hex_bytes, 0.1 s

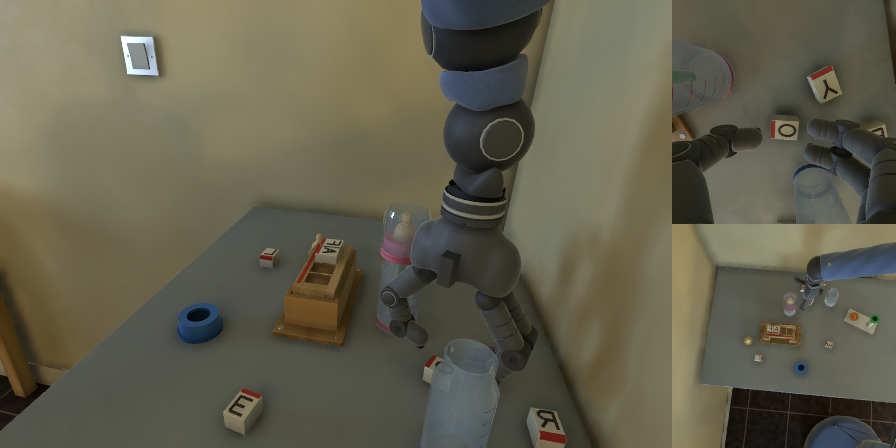R 136 327 355, -1 100 0, 79 1 -61, 45, tips 0 -34 158, 15 33 160, -15 33 160. Base. Camera 365, 1 41 91, 100 -3 0

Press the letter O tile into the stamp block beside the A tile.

8037FC850800800800B56800800800800800800800800800800800800
